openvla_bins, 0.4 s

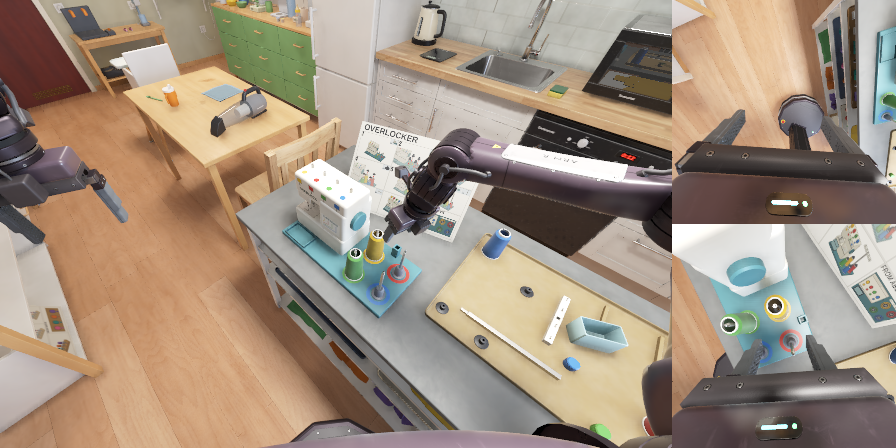R 161 22 698, -13 46 88, 88 -36 31, 62. L -421 0 443, 1 69 72, 92 -28 26, 110. Base. Head -6 48. Camera 730, 0 -66 -75

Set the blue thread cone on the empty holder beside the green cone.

202 124 146 128 162 167 143 128 128 128 128 128 128 255 128 128 128 128 128
